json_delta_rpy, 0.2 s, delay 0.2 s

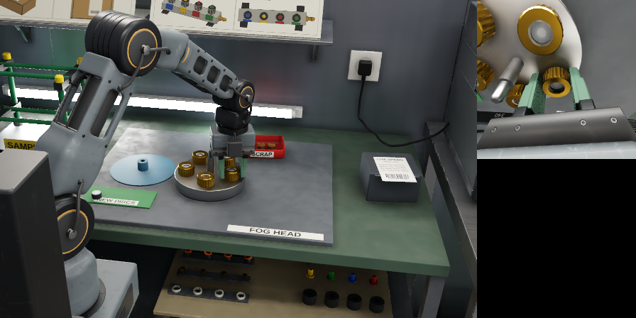R 470 -245 64, 0 0 -100, 29 -96 0, 37. Base. Camera -670 -404 698, 88 11 -47, 14 -99 3

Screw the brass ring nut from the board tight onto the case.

{"arm": {"rotation": {"roll": 0.0, "pitch": -0.1, "yaw": -3.2}, "grip": 0.56}}
